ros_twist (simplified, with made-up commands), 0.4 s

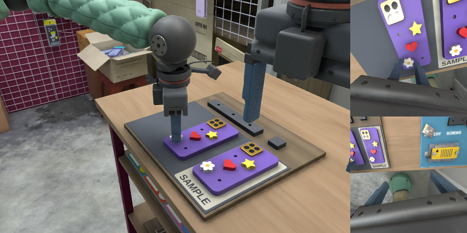R 615 -334 244, 0 0 -100, 0 -100 0, 110. L 700 -26 51, 0 0 -100, -62 -78 0, 32. Camera 352 -451 426, 54 66 -52, 76 -65 -3

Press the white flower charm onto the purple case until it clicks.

right_twist: {linear: {x: 0.000, y: 0.000, z: 0.000}, angular: {x: 0.00, y: 0.00, z: 0.00}}
right_gripper: {position: 0.110}
left_twist: {linear: {x: 0.000, y: -0.001, z: 0.007}, angular: {x: 0.00, y: 0.00, z: 0.00}}
left_gripper: {position: 0.032}
